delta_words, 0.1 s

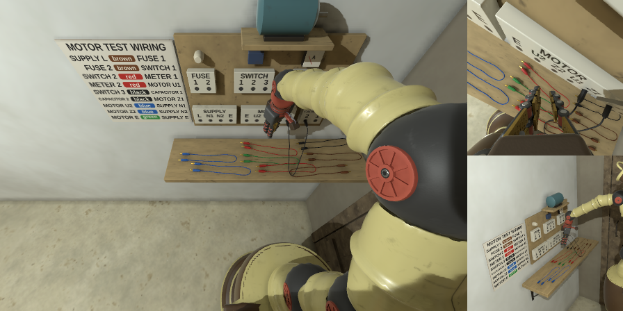R 160 566 545, 3 95 30, 82 -19 53, 21. Base. Camera 742, 0 81 59, 100 0 0

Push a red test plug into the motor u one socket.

R left 38 down 33 away 8 tipnear 2 ccw 9 tipright 3 B500500500
